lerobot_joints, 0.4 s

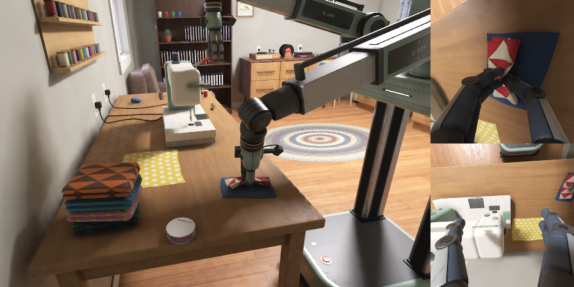R joints 5 106 176 0 -106 -95, 622 -223 338, 0 0 -100, 0 100 0, 126, tips 0 -75 146, 12 74 147, -12 74 147. L joints 9 74 191 23 -84 -116, 608 161 29, -9 -41 -91, 19 89 -42, 0, tips 0 8 147, 12 -4 148, -12 -5 148. Torso joints 671. Camera 835 818 432, -18 -90 -39, -98 21 -2
{"right_j1.pos": 5.3, "right_j2.pos": 105.8, "right_j3.pos": 176.2, "right_j4.pos": 0.0, "right_j5.pos": -105.7, "right_j6.pos": -95.3, "right_grip.pos": 100, "right_thumb_x.pos": 0.0, "right_thumb_y.pos": -74.9, "right_thumb_z.pos": 145.6, "right_index_x.pos": 11.5, "right_index_y.pos": 73.6, "right_index_z.pos": 146.7, "right_middle_x.pos": -11.5, "right_middle_y.pos": 73.6, "right_middle_z.pos": 146.7, "left_j1.pos": 8.9, "left_j2.pos": 73.9, "left_j3.pos": 191.1, "left_j4.pos": 23.0, "left_j5.pos": -83.9, "left_j6.pos": -115.7, "left_grip.pos": 0, "left_thumb_x.pos": 0.0, "left_thumb_y.pos": 7.7, "left_thumb_z.pos": 146.6, "left_index_x.pos": 11.5, "left_index_y.pos": -4.5, "left_index_z.pos": 147.9, "left_middle_x.pos": -11.5, "left_middle_y.pos": -4.9, "left_middle_z.pos": 147.8, "t1.pos": 671.2}

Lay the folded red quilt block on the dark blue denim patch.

{"right_j1.pos": 5.3, "right_j2.pos": 105.8, "right_j3.pos": 176.2, "right_j4.pos": 0.0, "right_j5.pos": -105.7, "right_j6.pos": -95.3, "right_grip.pos": 100, "right_thumb_x.pos": 0.0, "right_thumb_y.pos": -74.9, "right_thumb_z.pos": 145.6, "right_index_x.pos": 11.5, "right_index_y.pos": 73.6, "right_index_z.pos": 146.8, "right_middle_x.pos": -11.5, "right_middle_y.pos": 73.6, "right_middle_z.pos": 146.8, "left_j1.pos": 9.0, "left_j2.pos": 74.0, "left_j3.pos": 190.8, "left_j4.pos": 19.1, "left_j5.pos": -82.2, "left_j6.pos": -115.5, "left_grip.pos": 0, "left_thumb_x.pos": 0.0, "left_thumb_y.pos": -1.0, "left_thumb_z.pos": 143.1, "left_index_x.pos": 11.5, "left_index_y.pos": 3.0, "left_index_z.pos": 144.5, "left_middle_x.pos": -11.5, "left_middle_y.pos": 1.6, "left_middle_z.pos": 144.3, "t1.pos": 671.2}
